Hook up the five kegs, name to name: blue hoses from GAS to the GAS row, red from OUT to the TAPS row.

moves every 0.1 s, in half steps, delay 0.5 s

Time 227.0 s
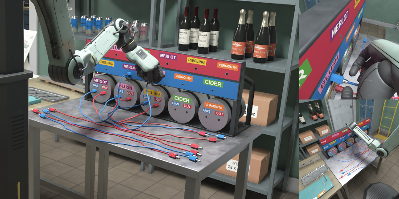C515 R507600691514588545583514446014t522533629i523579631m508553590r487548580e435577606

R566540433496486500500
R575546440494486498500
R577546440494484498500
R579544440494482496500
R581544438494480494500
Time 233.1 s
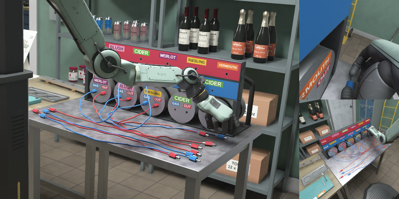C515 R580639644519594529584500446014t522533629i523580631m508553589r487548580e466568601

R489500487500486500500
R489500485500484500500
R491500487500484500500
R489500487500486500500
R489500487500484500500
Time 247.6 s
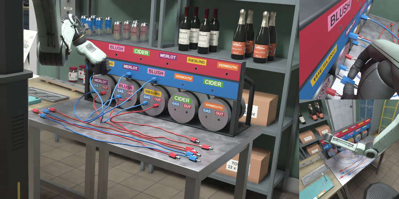C515 R450605725509591539585513450002t522540628i524569631m508554576r486552567e419567630

Rt504510496i502490494
Rt501506498i501494497m500500499
Rt500504498i501495497
Rt500504498
R504496504496498504500
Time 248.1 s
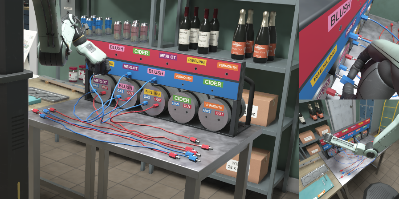C515 R450605725509591540585513450002t523540629i524569631m508554576r486552567e419567630

R509494511492498505500i501495498
R511494513492498505500
R511498513494498506500
R509498511
R507498511
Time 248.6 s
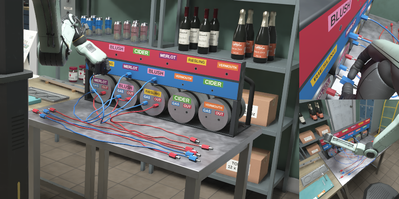C515 R450605725508592539586513450002t524540629i524569630m508554575r486552567e419567630

R507498511
R507500509
hold
R502500504t501506498i501495497m500500501
Rt501507497i501493496
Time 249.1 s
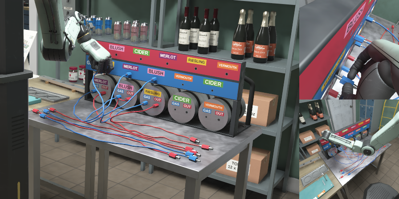C515 R453604728504594534586514451002t524540629i525568631m508554575r486552567e421564636

Rt501508497i501492496
Rt502512495i502489494
R502498502502502498500t502515493i503486492
R502496504504504498500t502516492i503485491
R502494504504504498500t502517492i503484491
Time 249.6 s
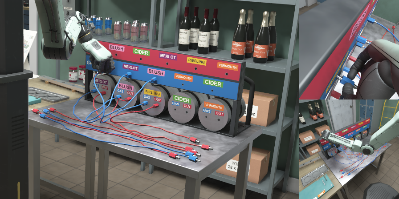C515 R454604729504594534586514451002t523540629i525569631m508554576r486552567e421563637

R502494506504504496500i501483490
R502492506504506496500t503516492
R502492506504506496500
R503490510506504496500
R505490514506502496500
R507490517508502497500
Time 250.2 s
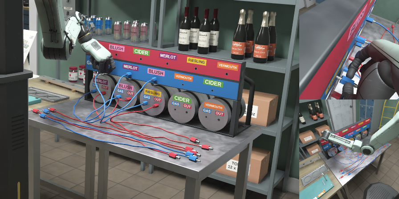C515 R454604729506593536585514449001t523541629i527569631m508554576r486552567e421563637

R507492515
R505492512504500498500
hold
Rt506517491i501483489
hold
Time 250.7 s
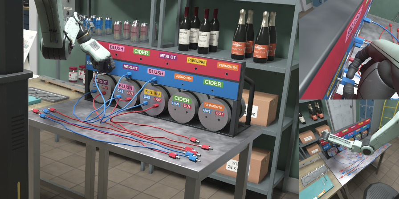C515 R455603730510592538583513446001t522541630i527569632m508554576r486552567e420563637

hold
hold
hold
hold
Rt507516492i503485491
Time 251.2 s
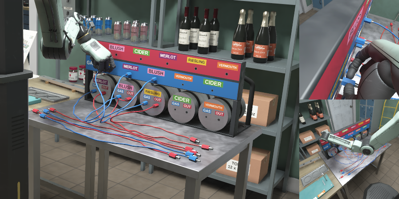C515 R455603731511591540583514445001t521541630i526569632m508554576r486552567e421562637

R504500502t503508496i501492496
R504504498t500499500i500499500
R504504498i500501500
R502504498t500499500
R493506491502500498500i500502500
R483506481504500496500t500499500i499502500
R480506476506502496500t500495500i499506500m500500501r500499501
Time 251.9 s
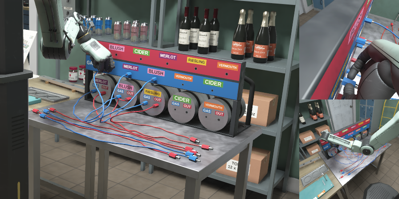C515 R455603732511591541583514446001t521541630i524569631m508554576r486552567e420562637

R480504478506502496500t500492501i499509499m500499506r500498506
R487502487t501496499m500498509
Rt501500499i500503499m500499509r501499507
Rt501503499i500499500m500500507r501499506
Rm500501505r500499506
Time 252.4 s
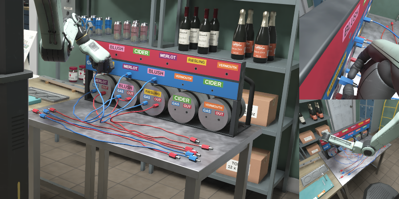C515 R454604730513590543583514446005t521538630i524571632m508554576r486552567e420565634

Rt500504500i500495500
Rt500504500i501495500m500500501r500500502
Ri501495500
Ri500495500
Rt500502500i500495500
